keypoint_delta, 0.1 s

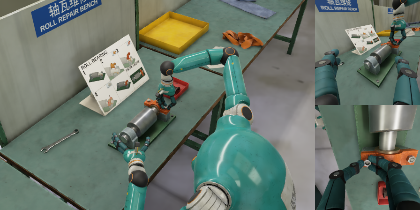R 62 1149 1353, 0 100 1, -83 0 56, 8, tips 0 -16 145, 12 10 147, -12 9 147. L -95 1063 1034, -18 7 98, 96 23 15, 126, tips 0 75 145, 12 -74 147, -12 -74 147. Base. Camera 1258, 1 65 76, 100 -2 0

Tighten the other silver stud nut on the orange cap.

R501500500483500498512500502t500507498i500495498m500494498 L500500500 B500500500
